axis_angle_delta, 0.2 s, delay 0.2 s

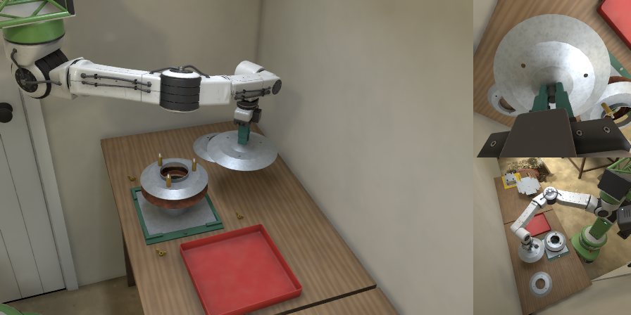R 856 -203 217, -1 1 -100, -85 -53 0, 15. Base. Camera 5 -1141 1044, 54 61 -58, 78 -63 6

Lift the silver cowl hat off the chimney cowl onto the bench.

position: 3.3 -0.8 -9.5; rotation: -0.74 -0.67 0.00 0.5; gripper: 0.0
base: 0.0 0.0 0.0
